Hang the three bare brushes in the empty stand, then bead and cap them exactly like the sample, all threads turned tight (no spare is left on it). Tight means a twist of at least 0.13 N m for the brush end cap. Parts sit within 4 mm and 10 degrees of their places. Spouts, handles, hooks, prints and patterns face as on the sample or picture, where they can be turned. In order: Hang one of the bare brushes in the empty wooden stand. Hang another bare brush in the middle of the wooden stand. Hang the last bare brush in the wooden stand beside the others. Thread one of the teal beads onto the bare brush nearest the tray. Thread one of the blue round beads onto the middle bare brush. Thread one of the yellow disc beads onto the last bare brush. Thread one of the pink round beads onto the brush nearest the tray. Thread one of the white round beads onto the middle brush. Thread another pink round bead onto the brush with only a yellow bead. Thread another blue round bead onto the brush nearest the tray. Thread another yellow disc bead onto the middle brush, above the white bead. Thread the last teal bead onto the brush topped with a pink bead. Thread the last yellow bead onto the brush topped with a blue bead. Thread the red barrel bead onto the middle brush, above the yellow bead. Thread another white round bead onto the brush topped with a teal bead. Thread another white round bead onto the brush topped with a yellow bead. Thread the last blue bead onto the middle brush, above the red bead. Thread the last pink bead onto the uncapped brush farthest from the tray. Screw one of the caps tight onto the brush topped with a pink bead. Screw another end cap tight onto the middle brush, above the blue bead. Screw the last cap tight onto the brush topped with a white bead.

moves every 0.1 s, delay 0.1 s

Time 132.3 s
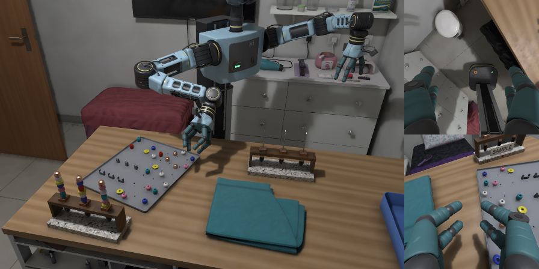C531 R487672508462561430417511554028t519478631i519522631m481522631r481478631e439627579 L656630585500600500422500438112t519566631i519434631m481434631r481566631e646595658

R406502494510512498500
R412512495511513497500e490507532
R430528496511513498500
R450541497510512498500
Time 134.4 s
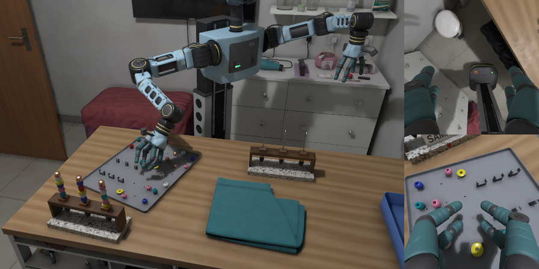C531 R444688504451575457434500575028t519478631i519522631m481522631r481478631e433629592 L656630584500600500422500438112t519566631i519434631m481434631r481566631e646595658

R490491519501514499500t500502500i500499500m500498500r500502500e499505505
R486488527501521499500t500504499i500494498m500494498r500506498e499506506
R483490533500526500500t500499500i500501500m500501500r500499500
R483495534500527501500t500499501m500501501r500499501
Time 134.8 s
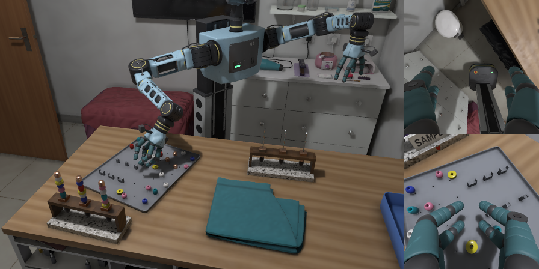C531 R441686510446576465446500584021t519481630i519518630m481518630r481481630e432630595 L656630584500600500422500438112t519566631i519434631m481434631r481566631e646595658

R486504528500522501500i500503501
R491510519500515501500e500493496
R495510511e500493496
Re500493496
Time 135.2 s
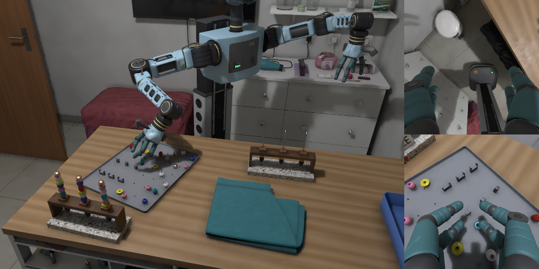C531 R437686518439576477465500594024t519480631i519520631m481520631r481480631e432630595 L656630585500600500422500438112t519566631i519434631m481434631r481566631e646595658

R499502503
hold
hold
hold
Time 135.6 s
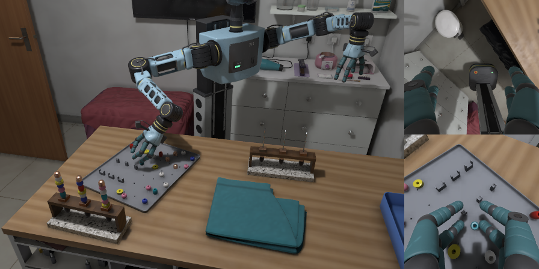C531 R436688519438576479468500595025t519480631i519520631m481520631r481479631e432628595 L656630585500600500422500438112t519566631i519434631m481434631r481566631e646595658

R500505504
R500512506
R500517507
R500518505
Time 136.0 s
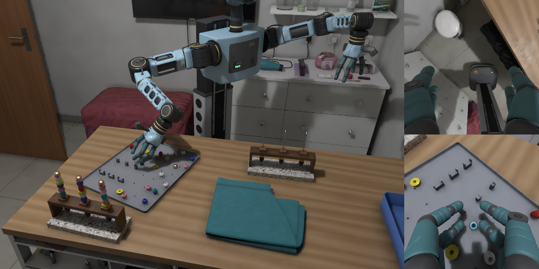C531 R436690520438576479468500595025t519480631i519520631m481520631r481479631e432628595 L656630584500600500422500438112t519566631i519434631m481434631r481566631e646595658

R500513503
hold
hold
hold
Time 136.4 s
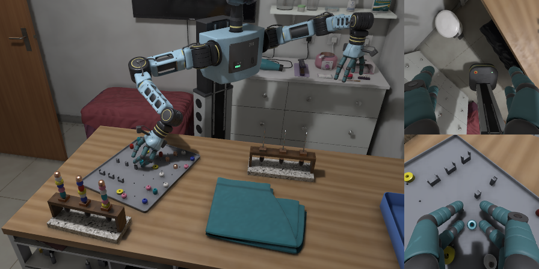C531 R436695520438576479468500595025t519480631i519520631m481520631r481479631e432628594 L656630584500600500422500438112t519566631i519434631m481434631r481566631e646595658

hold
Rt500506500i500496500m500495500r500505500
hold
Rt500506500i500496500m500495500r500505500
Rt500506500i500496501m500495500r500505500
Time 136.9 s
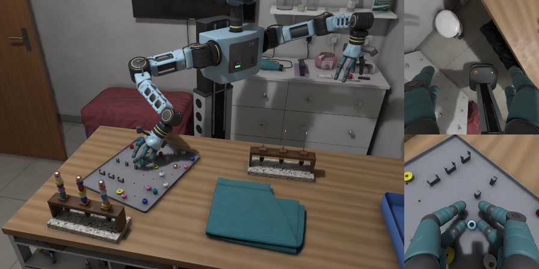C531 R436695520438576479468500595015t519485631i519517631m481516631r481484631e432628594 L656630584500600500422500438112t519566631i519434631m481434631r481566631e646595658

Rt500506500i500496501m500495500r500505500
R501498501t500506500i500495500m500499500r500501500
R501492501t500506499i500494499r500500499
R502485501500499500500t500505499i500494499m500500499r500500499
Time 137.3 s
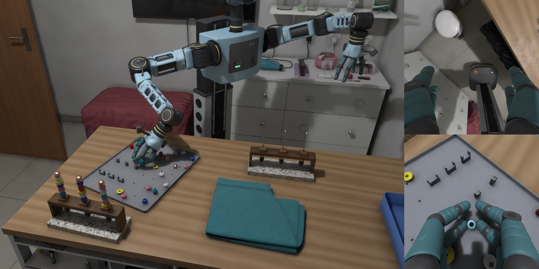C531 R436694520438576479468500595003t519493631i519512631m481515632r481484632e432628594 L656630584500600500422500438112t519566631i519434631m481434631r481566631e646595658

R512476501501496499500t500503500i500495500
R525469500502492498500i500495500
R545466499504486496500i500495500
R561465497505481495500t500503498i500496498m500495498r500505498
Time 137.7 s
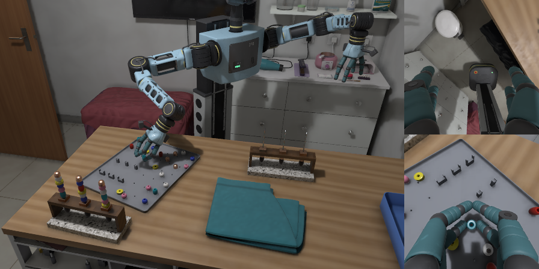C531 R442686520441577476461499592000t519494632i519508632m481515631r481484631e432627595 L656630585500600500422500438112t519566631i519434631m481434631r481566631e646595658

R573466496505477494500t500504498i500496497m500494498r500506498
R579466496505475494500t500505498i500495497m500493498e510497473
R581466497504474494500e514496468
R582466497503474495500e517496464
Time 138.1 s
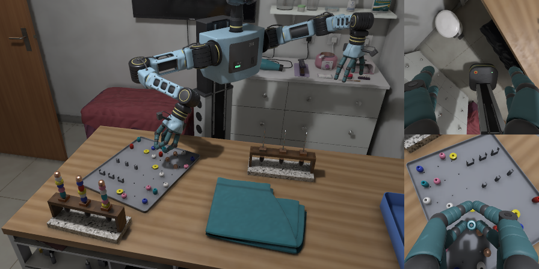C531 R466676518453582467439497579000t519496631i519508631m481514631r481485631e434626587 L656630584500600500422500438112t519566631i519434631m481434631r481566631e646595658

R582466497502474495500
R583466496501474496500
R583466497500473497500t500503498i500495498
R583466497499473497500i500496498
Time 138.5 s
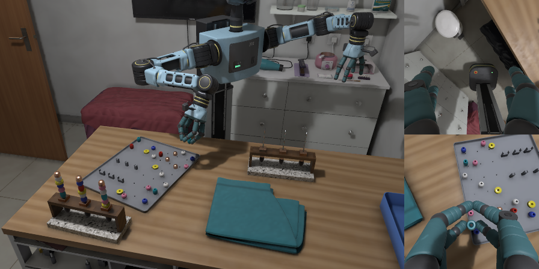C531 R492665516467584457420499560000t519496631i519508631m481514631r481485631e441623575 L656630584500600500422500438112t519566631i519434631m481434631r481566631e646595658

R583466497498473498500
R583466496497473498500t500502499
R584466496496473499500
R584467497495473499500
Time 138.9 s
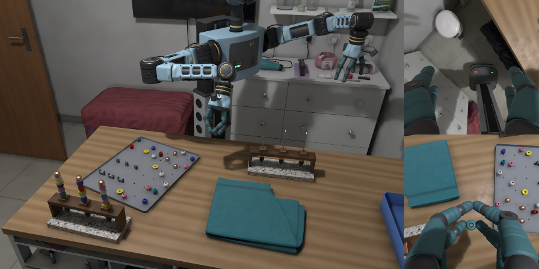C531 R514656515480584449407501538000t519496631i519508631m481514631r481485631e450618565 L656630584500600500422500438112t519566631i519434631m481434631r481566631e646595658

R584467497493474500500
R582470497493474501500e551475474
R576478497492476501500
R568488498492478501500
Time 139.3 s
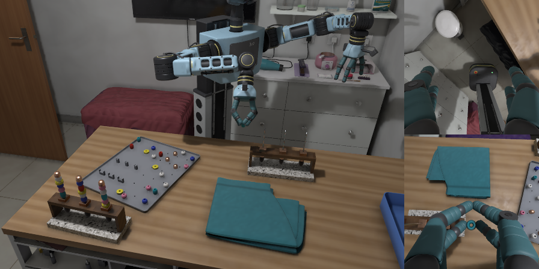C531 R543646513496580440400501508000t519495631i519508631m481514631r481485631e469609553 L656630584500600500422500438112t519566631i519434631m481434631r481566631e646595658

R552497499493483501500i500496498
R537502499495488501500t500502499
R522503500497492500500
hold
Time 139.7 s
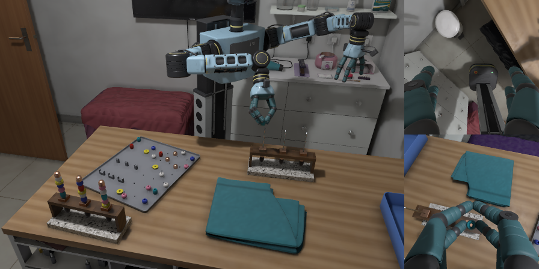C531 R556645512504576435400500493000t519495631i519508630m481514631r481485631e477607551 L656630585500600500422500438112t519566631i519434631m481434631r481566631e646595658

R504501501
Rt500502499
hold
hold
Ri500497498
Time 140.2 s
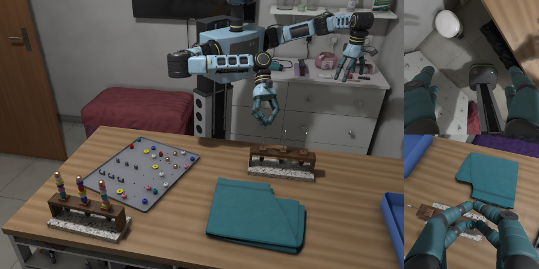C531 R558646512506576435400500490000t519495630i519508630m481514631r481485631e478607550 L656630585500600500422500438112t519566631i519434631m481434631r481566631e646595658

hold
R499500501
Ri500497499
hold
R499499501
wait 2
R499503501
R499508501
R499514502
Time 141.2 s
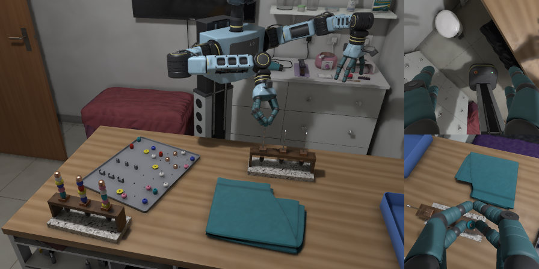C531 R558647512506576435400500490000t519495630i519509630m481514631r481485631e478607550 L656630585500600500422500438112t519566631i519434631m481434631r481566631e646595658

R499520501
R499528502
R499536501
R499542502
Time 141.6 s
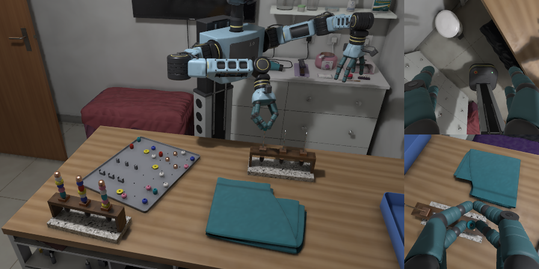C531 R558652512506575435400500490000t519495630i519509630m481514631r481485631e478609550 L656630585500600500422500438112t519566631i519434631m481434631r481566631e646595658

R500544502
R500538502
R500530501i500496498e505507498
R499518501i500496498
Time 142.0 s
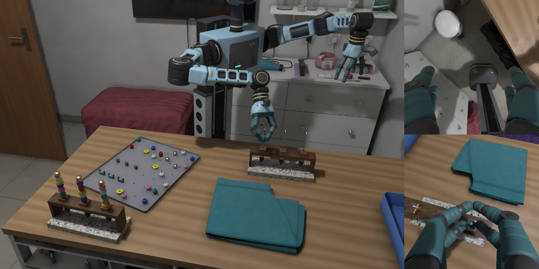C531 R558666512506575435400500491000t519495630i519509630m481514631r481485631e479614549 L656630584500600500422500438112t519566631i519434631m481434631r481566631e646595658

Ri500496498
Ri500496499
hold
hold
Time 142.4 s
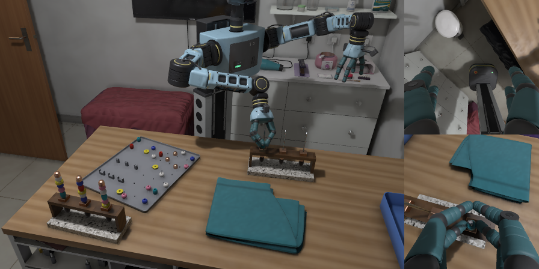C531 R558670512506575435400500490000t519495630i519508630m481514631r481485631e479614549 L656630585500600500422500438112t519566631i519434631m481434631r481566631e646595658

hold
Rt500497500i500501500m500498499r500503499
Rt500488501i500509501m500503500r500498500
Rt500483501i500514501m500507500r500494500
Rm500507500r500494500
R500499502
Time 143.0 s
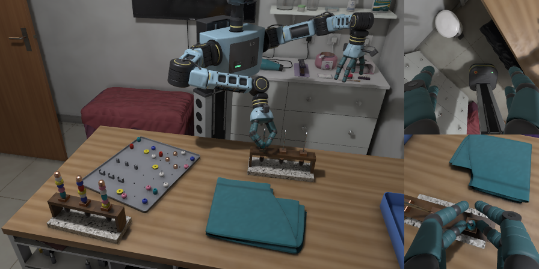C531 R558670512506576435400500490014t519485631i519515631m481517631r481483631e479614549 L656630585500600500422500438112t519566631i519434631m481434631r481566631e646595658

R499498508
R498497517
R493495530500502500500
R486494539502505499500t500501500i500499500
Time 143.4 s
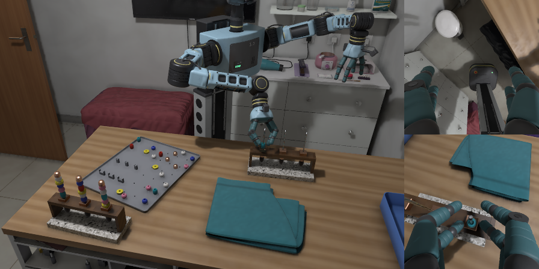C531 R557669515507576435400500490029t519478632i519522631m481522631r481478631e478614549 L656630584500600500422500438112t519566631i519434631m481434631r481566631e646595658

R466497535505513498500
R445501524509521497500
R428505512511528496500
R419507506512531496500
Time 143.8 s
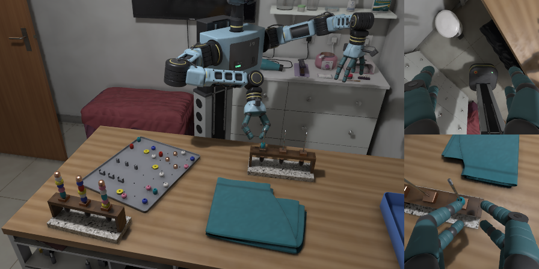C531 R549669524502578437400502501027t519478631i519521631m481522631r481478631e473614551 L656630585500600500422500438112t519566631i519434631m481434631r481566631e646595658

R416508505511533497500
R415508506510534499500
R415509508509535500500
R416509510507535501500
